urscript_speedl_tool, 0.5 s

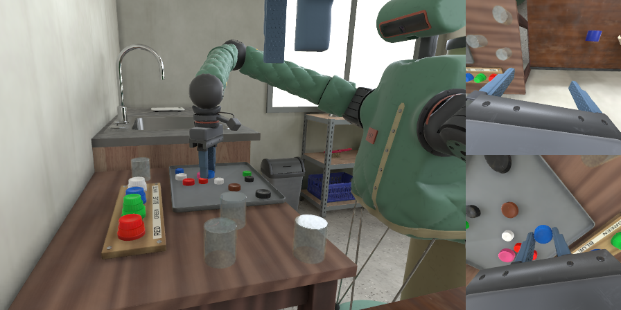R -65 228 742, 1 100 0, -34 0 -94, 35. L 46 -33 257, 0 100 0, 6 0 -100, 110. Camera 301, 0 24 97, 100 -1 0

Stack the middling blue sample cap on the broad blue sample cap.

speedl(in_tool([-0.159, 0.157, -0.016, 0.02, 0.00, -0.03]), a=5) # right
rq_move(186) # right
speedl(in_tool([0.000, 0.000, 0.000, 0.00, 0.00, 0.00]), a=5) # left
rq_move(0) # left
